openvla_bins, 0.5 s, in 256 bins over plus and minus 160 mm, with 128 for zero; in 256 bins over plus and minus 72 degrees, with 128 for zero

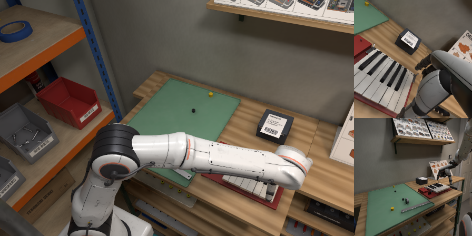R 347 205 928, 9 68 73, 52 -66 54, 100, tips 21 -15 175, 21 148 176, 9 63 98, -14 57 87, -31 56 78. Base. Camera 1801, -9 -69 -71

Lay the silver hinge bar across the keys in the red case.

128 127 127 128 128 128 187 128 128 128 128 128 128 128 127 131 128 127 132 129 127 132 128 128 128
